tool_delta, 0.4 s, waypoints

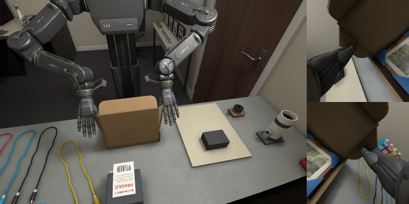R -253 520 433, 0 100 3, 18 3 -98, 24, tips 48 87 62, 23 121 81, 4 126 89, -14 122 81, -34 103 71. L 50 519 489, -2 100 3, -19 -3 98, 25, tips 47 -87 62, 22 -120 81, 3 -129 85, -15 -122 82, -34 -103 72. Base. Camera 650, 0 68 73, 100 0 0

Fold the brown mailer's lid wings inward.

R487510499500497473498t495502500i501500499m500503496r500501499l500500500 L487490499500497527498t493498501i501500500m500500500r500500500 B500500500
